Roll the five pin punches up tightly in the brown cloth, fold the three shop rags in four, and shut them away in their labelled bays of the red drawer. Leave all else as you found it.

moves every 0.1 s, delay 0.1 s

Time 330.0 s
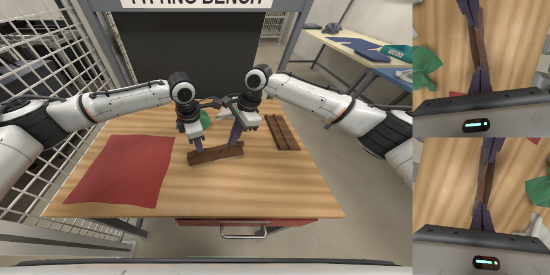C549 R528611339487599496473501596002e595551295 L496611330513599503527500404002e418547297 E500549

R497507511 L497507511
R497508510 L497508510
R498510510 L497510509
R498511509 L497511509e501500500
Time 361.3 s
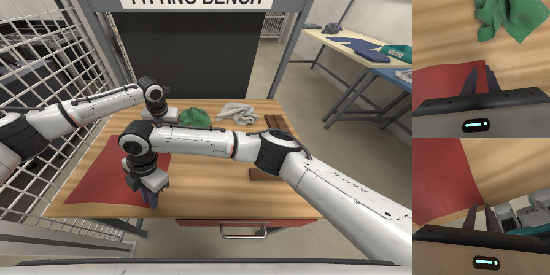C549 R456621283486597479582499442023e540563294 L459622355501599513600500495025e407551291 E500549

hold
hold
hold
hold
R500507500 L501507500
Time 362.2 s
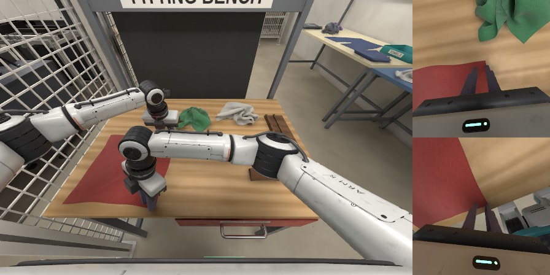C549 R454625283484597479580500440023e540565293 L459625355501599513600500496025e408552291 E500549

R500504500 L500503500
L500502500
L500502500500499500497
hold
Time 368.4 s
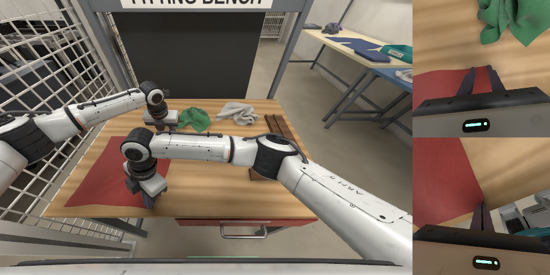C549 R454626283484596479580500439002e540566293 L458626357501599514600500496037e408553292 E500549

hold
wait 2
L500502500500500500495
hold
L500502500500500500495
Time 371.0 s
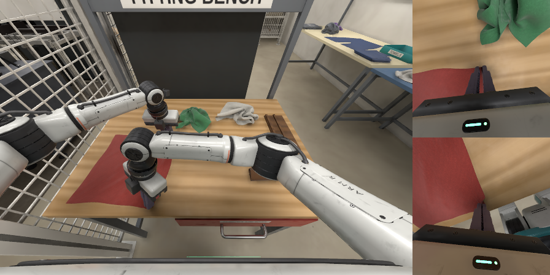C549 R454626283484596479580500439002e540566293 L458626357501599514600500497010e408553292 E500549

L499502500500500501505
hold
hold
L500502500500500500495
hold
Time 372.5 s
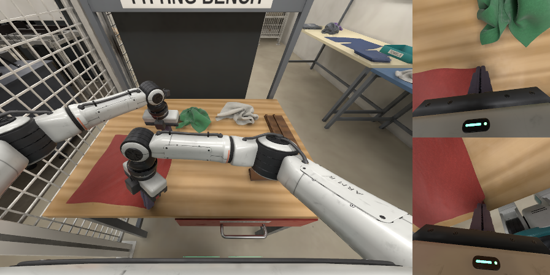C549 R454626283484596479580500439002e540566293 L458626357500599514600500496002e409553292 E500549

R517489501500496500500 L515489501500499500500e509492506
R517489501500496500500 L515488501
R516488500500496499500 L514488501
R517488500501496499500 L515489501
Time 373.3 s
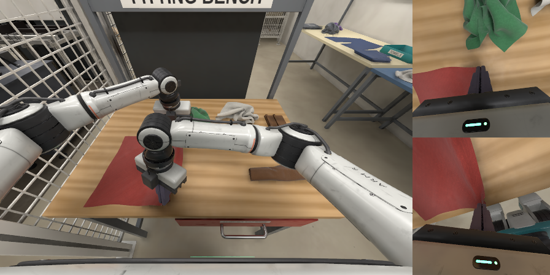C549 R471615284488597480587501451002e553562298 L472616358501599514600499498002e418548296 E500549

R529482502501492499500e521487505 L524481501500499500500
R529481502502492498500 L524481501500499500500
R530481501501492498500 L524481502500499500500
R530482501501491499500 L525481502500499500500
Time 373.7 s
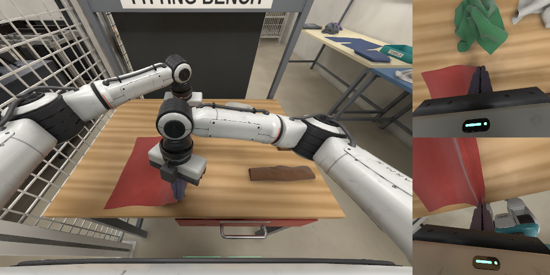C549 R484607284492598482593501462002e563557300 L483607359500599514600500500002e427544300 E500549

R530482501501491499500e523479503 L525481502500499500500
R529481501501492499500e523473503 L525482501
R527483501501492499500e521482500 L524484500
R525486500501492499500e520483499 L523485501
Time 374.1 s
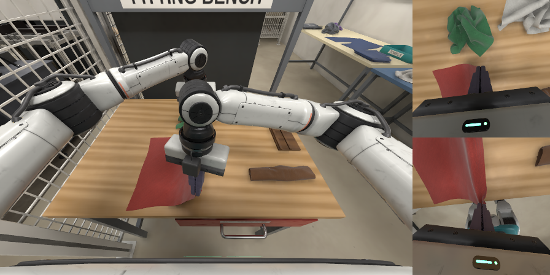C549 R497598285495598483597501474002e573549302 L494599360500599513600500501002e438540301 E500549

R524487500502493499500e521479498 L522486501e523487499
R525487500501493499500e522485496 L522486501e524488498
R525486501501492499500e522488495 L523486501
R523488500501493499500e519486495 L521488500501499500500
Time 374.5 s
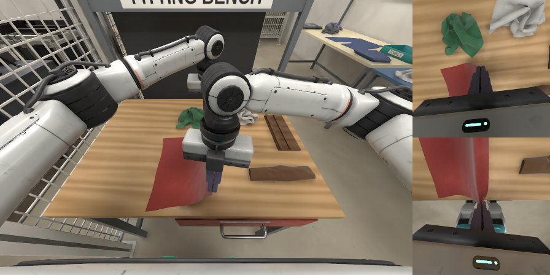C549 R508593285497599485599500486002e583542300 L504593360500599513600500501002e449535301 E500549

R514493500501496499500e511490497 L512492500
Re504496499 L504497500
hold
R499500500
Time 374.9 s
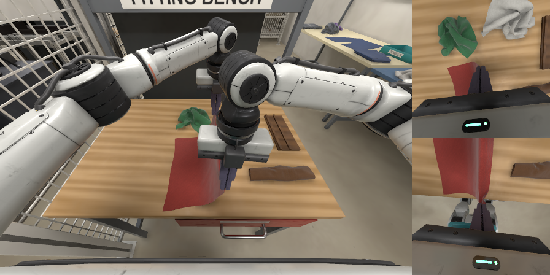C549 R514590286499599486600500492002e588538299 L510589360500599514600500502002e455533301 E500549

R500500500
hold
hold
R500500501
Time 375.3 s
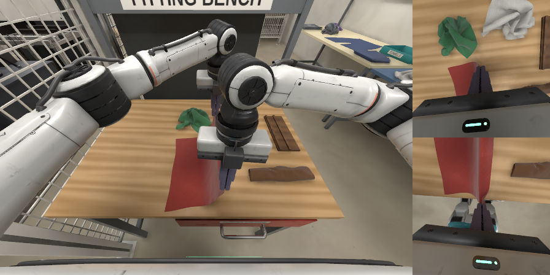C549 R514590286499599486600500492002e588538299 L510590360500599514600500502002e455533301 E500549

hold
hold
hold
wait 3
R493504499500496500500 L494506500500500499500
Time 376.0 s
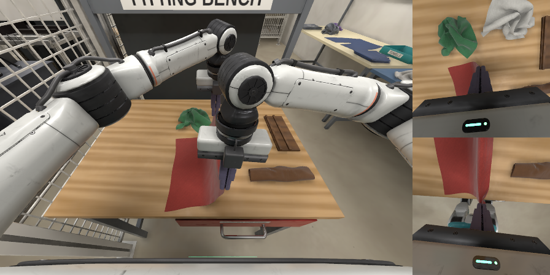C549 R514590286499599486600500492002e588538299 L510590360500599514600500502002e455533301 E500549

R485509499500492499500 L487513499500500497500
R481512499501491498500 L484516499499500496500
R482513499501492499500 L485515499499500496500
R483512498501492499500 L487515499500500497500
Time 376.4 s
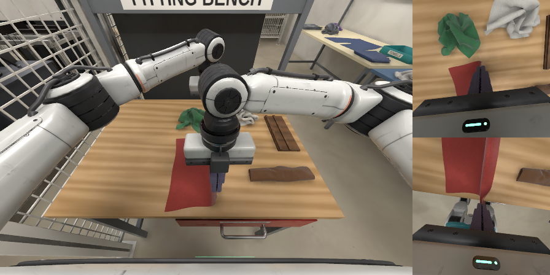C549 R508594285503599487600498503002e582539301 L505595360504599514600496502002e447537301 E500549

R483512498501492499500 L487515499500500497500
R481515499501492499500 L484516499500500497500
R481517499502493499500 L482517499500500496500
R481518499502493498500 L482518499500500495500
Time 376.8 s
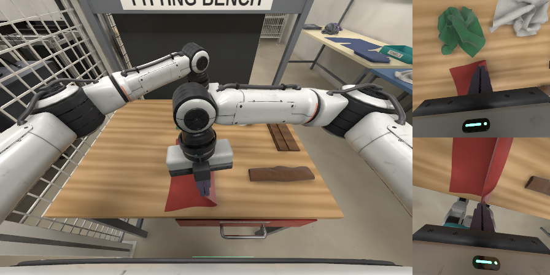C549 R500600285506599489599495515002e571542303 L498602359509599514600491502002e437542301 E500549

R480519499502493498500 L483517499499500495500
R480519499502493499500 L483517498499500496500
R481518499502493499500 L483517498500500496500
R481518499502493499500 L483517499500500495500
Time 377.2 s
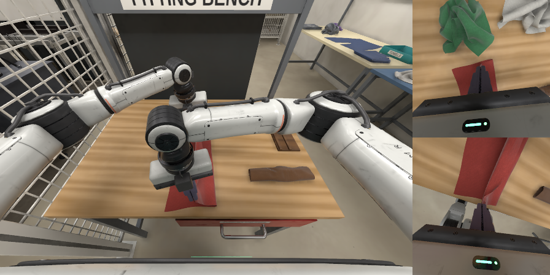C549 R492609284510599492596492525002e560545303 L490610358515598514599484502002e426548299 E500549

R481518499502494498500 L483517499500500495500e478509492
R483516499501495499500 L484515499500500496500
R486513499501495500500 L486512499500500496500
R487512499501496500500 L488511499500500496500
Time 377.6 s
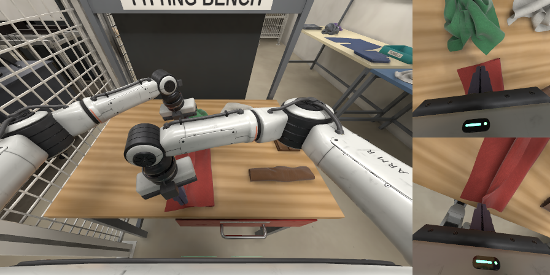C549 R484616284513599495594489534002e549548301 L483617358522597514597478502002e417553295 E500549

R486512500501496499500 L488510499500500497500
R486512500501496499500 L487511499500500497500
R487512499501496500500 L487511500500500497500
R487512499501496500500 L488510499500500496500
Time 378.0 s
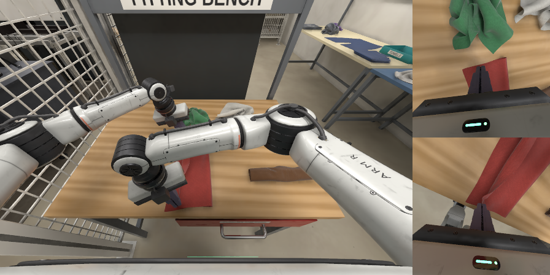C549 R478622283515599498591487539002e542550299 L478622357527595514596473502002e411556292 E500549

R488511500501496499500 L489509499500500497500
R492507500501497500500 L493506499500500498500
L497502500
hold
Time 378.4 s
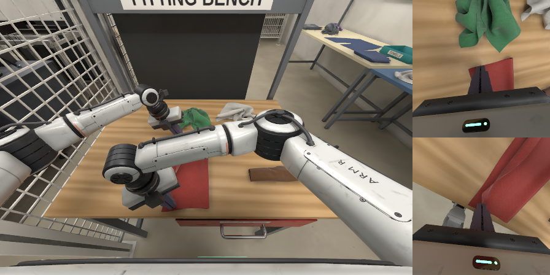C549 R474625283516599500589486544002e537552297 L474625357531594514595469501002e407559289 E500549

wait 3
R500500500
R500501499
hold
hold
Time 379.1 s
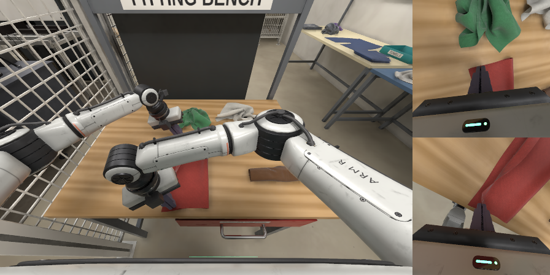C549 R474626283515599500589486543002e537552297 L474625357530594514595469501002e406559289 E500549

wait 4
R498500500500500500510 L498500500500500500510
R497500499500500500511 L495500500500500500516
R496500498 L494500500
R496500498500500500508 L494499500500500500525
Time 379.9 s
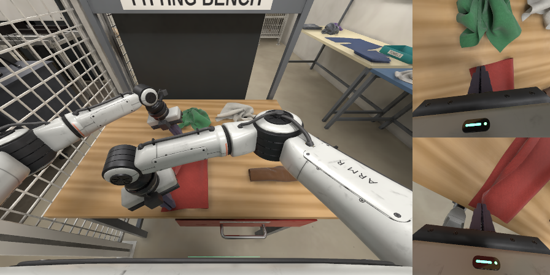C549 R473626283515599500589486543012e536552297 L473625357530594514595469501002e406559288 E500549

R497500498 L494499500
R498500499500500500506 L494500500500500500509
R498500500 L495500500
R499500500 L495499500
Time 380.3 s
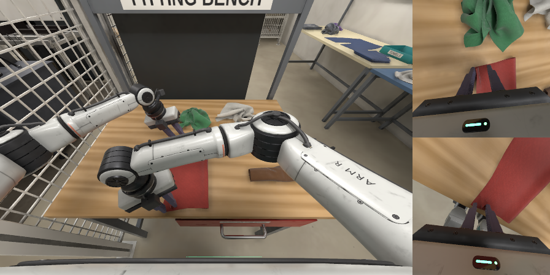C549 R472626282515599500589486543026e535552296 L470625357530594514595469501036e404559288 E500549

hold
hold
hold
R502488500 L500489500
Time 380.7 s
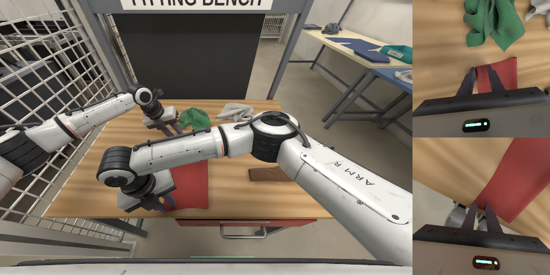C549 R471626282515599500589486543026e534552296 L469624357530594514595469501036e404559287 E500549

R504477501500499500500e506485505 L500478500500501500500
R510481508499494502500 L500482500500507502500
R516491515498488503500 L499494499500514503500
R519496519498485504500 L499499500500517504500
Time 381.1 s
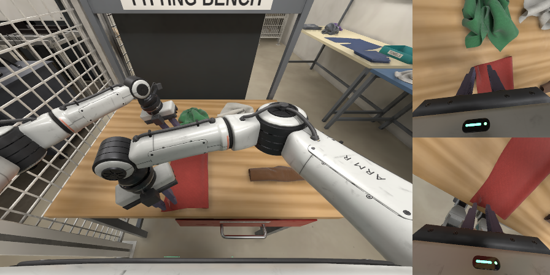C549 R474619283514599500587488547026e538548298 L469618357530595513595470497036e404556288 E500549

R519496519497485505500 L500499500500518504500
R518496518497485505500 L499499499500517504500e511492508
R518496519498485504500 L499500499500517505500
R518495519498485504500 L499499500500517505500
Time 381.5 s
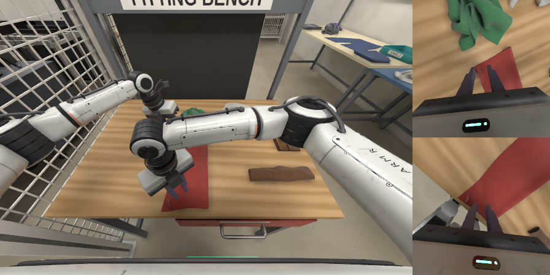C549 R482617291507600498575496566026e552547302 L468618357527596505593476472036e408554291 E500549

R519495518497485504500 L499500500500517504500
R519496518497485504500 L498499500500517504500
R518496517498485505500 L498499499500517504500
R519495518498485505500 L499499500501517504500
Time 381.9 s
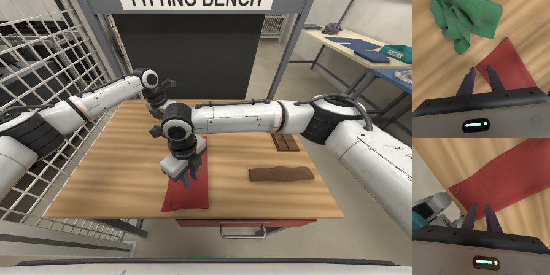C549 R490615300501600495557503582026e564546302 L468618357521598499583481448036e413552294 E500549

R518496519498486504503 L499499500501517504500
R511500526500488503500 L501500499502517503500
R504503533502490503505 L502501499503516501500
R500504537503491503500 L504502498503516499500
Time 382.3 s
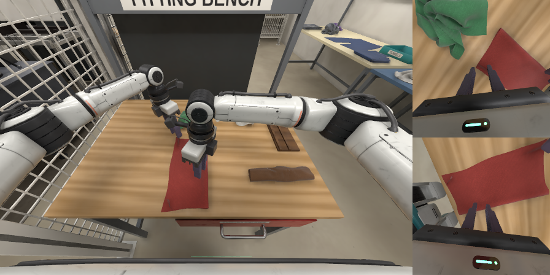C549 R497614309496600493538509592026e574546302 L467617356515599496568487428036e417551296 E500549

R500505537503491503500 L504502498504517499503
R500505537503491503500 L504502498504517499500
R501504537503491504504e495498501 L504502498504516499500e497499500
R501504537503491504500 L504501499504516499500e497497500
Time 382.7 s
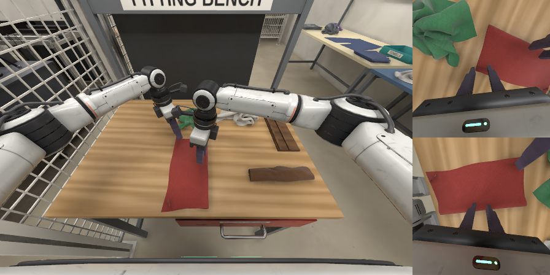C549 R497616326492600495525507597031e572547302 L469618356515599497547491412036e416551295 E500549

R500504537504491504503 L504501499504517499500
R500504537504491503500 L504502498503517499500
R500504537504491503500 L504502498503516499500
R500505536503491503500 L505501498504516498500
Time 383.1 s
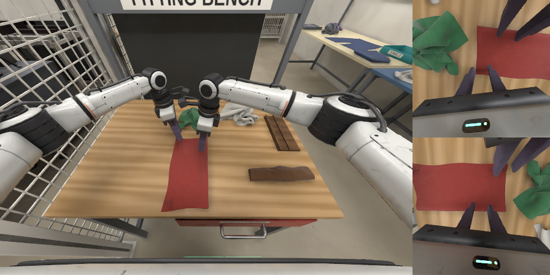C549 R497618342487599498511504599038e568547302 L471619355516599499522495403039e415551295 E500549

R500505534503491503500 L504501498503515499500
R500502521 L502501499502510500500
R500500507502499501503
hold
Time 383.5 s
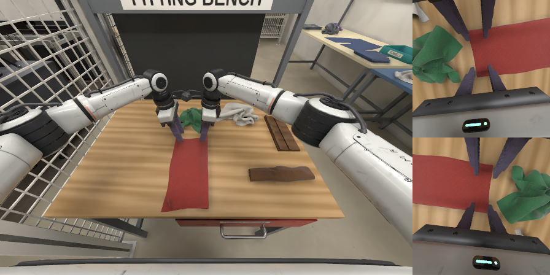C549 R497619355483599498499501600038e560548302 L473619354517599500502500400039e415551295 E500549

hold
hold
hold
hold
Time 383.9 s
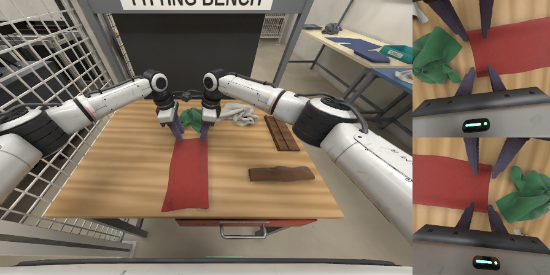C549 R497619356483598500499500600041e561548302 L473619354517599500501500400039e415551295 E500549

hold
R497513499 L500513497
R494524497 L501524494
R495520498 L501520496
R499509500 L500509499
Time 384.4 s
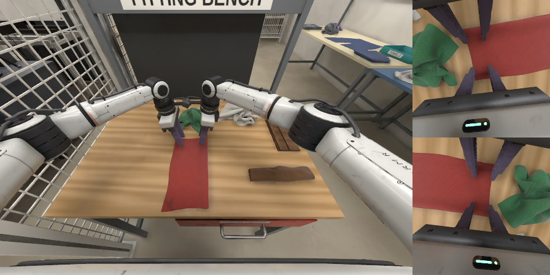C549 R496626355483598499499500600041e560551302 L473626353517599500501500400039e415554294 E500549

R500505500500500500497 L500504499
R500505500 L500504500
hold
hold
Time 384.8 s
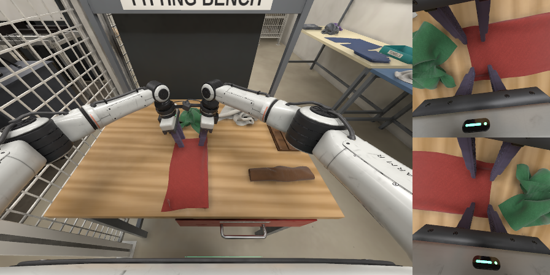C549 R496627355483598500499500600038e559553301 L473627353517599500501500400039e415556294 E500549

hold
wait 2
R500502499500500500497 L500501500500500500495
hold
hold
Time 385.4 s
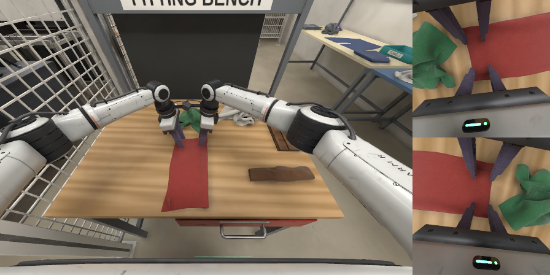C549 R496628355483599500499499600038e559553301 L473627353517599501501500400039e415556294 E500549

hold
hold
hold
R500502499499500500495 L499501500499500500496
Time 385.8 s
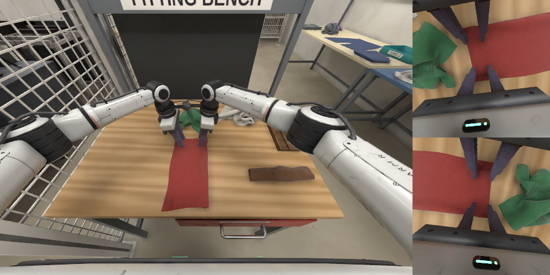C549 R496628355483599500499499600035e559553301 L473627353517599501501500400034e415556294 E500549

hold
hold
hold
R500502499499500500495 L500502500500500500495
hold
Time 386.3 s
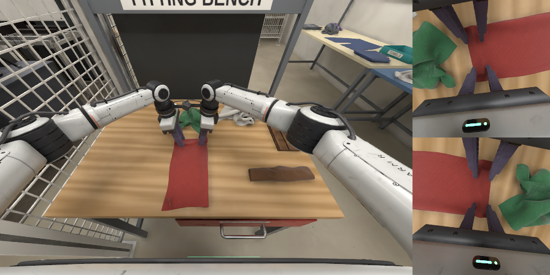C549 R496627355483599500499500600030e559553301 L473627353517599500501500400030e415556294 E500549

hold
hold
R500502499500500500495 L500501500500500500495
hold
